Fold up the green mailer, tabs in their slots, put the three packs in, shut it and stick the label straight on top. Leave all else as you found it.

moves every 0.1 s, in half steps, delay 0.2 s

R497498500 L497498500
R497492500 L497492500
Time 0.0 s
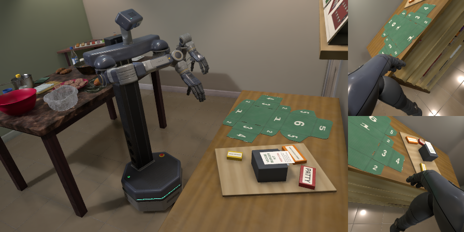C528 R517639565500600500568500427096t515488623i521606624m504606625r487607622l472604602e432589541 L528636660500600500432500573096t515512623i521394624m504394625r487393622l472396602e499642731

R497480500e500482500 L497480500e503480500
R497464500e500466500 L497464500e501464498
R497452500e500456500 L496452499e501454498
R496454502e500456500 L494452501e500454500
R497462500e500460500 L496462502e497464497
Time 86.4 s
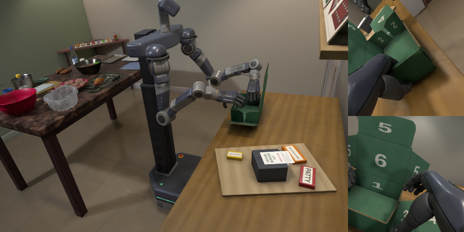C528 R569651548549582529586460470081t515482620i521577626m504579625r488579622l473578609e470670567 L605679604503600494542504591005t517457623i521438625m504437624r488438622l472437609e561657670

R473500447481466498500t500510504m500498500
R473500447481468498500t500510503
R475500446480468496500t500510502
R476500447480466496500t500507501
R476498447481466498500t500512500
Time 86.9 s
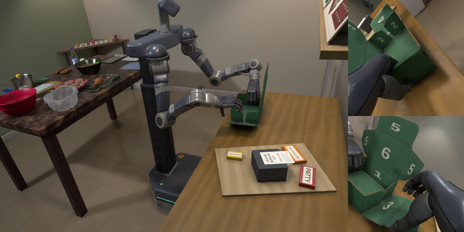C528 R561652534542586528589455505067t515493624i521575626m504575625r488575622l473577609e470666552 L605679604503600495542504591005t517457623i521438625m504438624r488438622l472437609e561657670

R479498449481468498500t500512500
R482498452481468498500t500511500
R486504455483468499500t500512500
R490516458484470497500t500502500i500499500
R495542459495472491500t500506500i500496500m500498500
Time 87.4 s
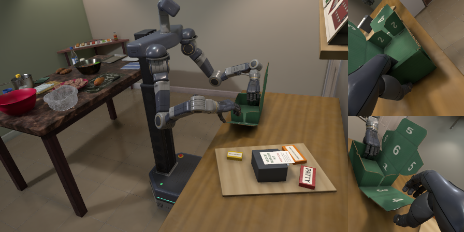C528 R555652518535590524580457543050t515510625i521575626m504575625r488575622l473577609e472657537 L605679604504600495542503591005t517457623i521438625m504438624r488438622l472437609e561657670

R499566458507476485500t500504500i501500500m500499500
R504576464514478483500t500506500e514482483
R506572474513480485500t500503500i500501500
R504544485t500503500i500501500m500501500
hold
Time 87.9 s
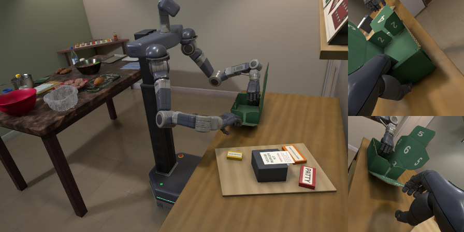C528 R555668508540584537562446557042t515517625i521574626m504574625r488575622l473577609e476652531 L605679604504600495542503591005t517458623i521438625m504438624r488438622l472437609e561657670

R499500502498500499500
R499500502500500500500 Lt501492497m499502500r500502499
hold
R500500503
R504500508501498498500
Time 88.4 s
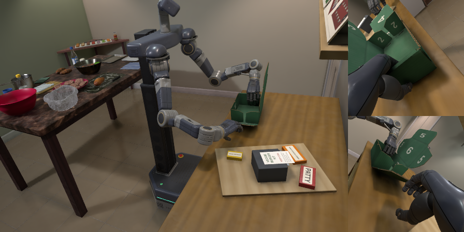C528 R555670507540583538560444557041t515519625i521575626m504574625r488575622l473577609e477651530 L605679604504600495542503591005t517458623i521438625m504438625r488438621l472437609e561657670

R519498536509492492500
R538494567515484484500
R545484581520480482500
R545474581518482484500
R540476577516486487500
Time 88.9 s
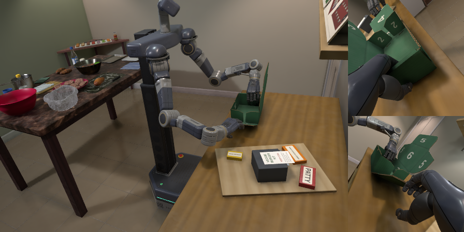C528 R561669517543576548551436557041t515519625i521574626m504574625r488575622l473577609e481653533 L605679604503600495541503591005t517458623i521438625m503437625r488438621l472437609e561657670

R537486574515488489500e518512520
R535496570512488492500
R532500568508488494500
R531496564503488497500
R530490561496488502500
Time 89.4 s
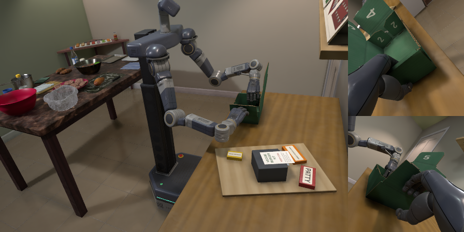C528 R571665537543565563536424553041t515519625i521575626m504574625r488575622l473577609e487656539 L605679604503600495542503591005t517458623i521438625m503437625r488438621l472437609e561657670

R528484557488488508500
R525482552481490510500
R522490546474492513500 Lr500501500
R519502544469494516500i500510502 Lt501490497i500502499
R516508537466498519500i500514503m499506503e509486486
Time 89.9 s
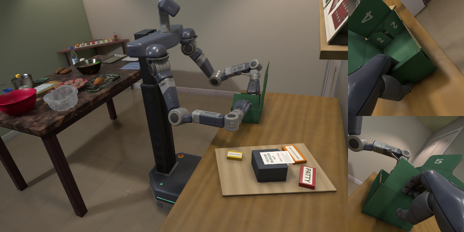C528 R578661551533572561534430563034t515519625i521565623m504570624r488575622l473577609e492655539 L606679605504600495541503591006t516460623i521440624m503439625r488439621l472437609e561657670

R511512527466500519500i500516503
R506512515465500518500m500501500
R504516511466500516500i500499500 Lm501502499
R505526509466498516500i500496500
R508534509466494516500i500495499 Lr500501500
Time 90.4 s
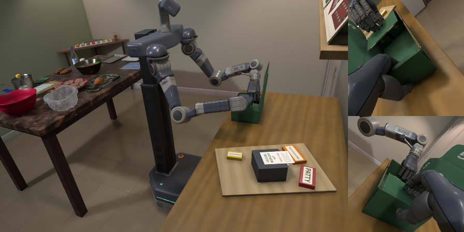C528 R581664557517593534542462583043t515519625i521579626m504575625r488575622l473577609e495651536 L606679605503600495541503591005t516459623i521439624m504439625r488438621l472437609e561657670

R506540508466496516500
R505544507466498516500m500498501
R503546505466498516500
R502544504470500514500
R500528503481502508500m500499500 Lr500502499
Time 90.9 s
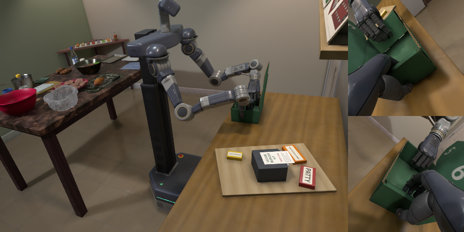C528 R582675558502600503542496591041t515519625i521575625m504575626r488575622l473577609e501646534 L606679605503600495541503591005t516459623i521439624m504439624r488438621l472437609e561657670

hold
R497500500499500502500
Re502494494 Lt502490497r500501500
hold
Rt500501500
